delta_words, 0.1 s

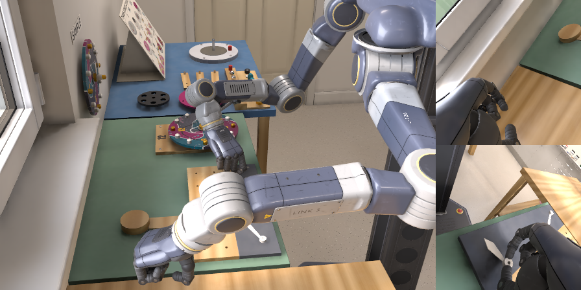R 30 755 1082, 0 100 0, 60 0 -80, 3, tips 18 33 106, 21 58 108, 6 45 63, -10 42 57, -22 42 51. L -92 619 572, 1 100 0, 94 0 -35, 12, tips 17 -28 106, 17 -66 108, 6 -43 74, -10 -40 66, -21 -39 59. Base. Camera 760, 0 52 85, 100 1 0

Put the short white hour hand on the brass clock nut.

R left 4 up 19 away 11 cw 10 close 3t501511495i500490494m500500500r500500500l500500500 L right 0 open 1t500500500i500500500m500500500r500500500l500500500 B500500500
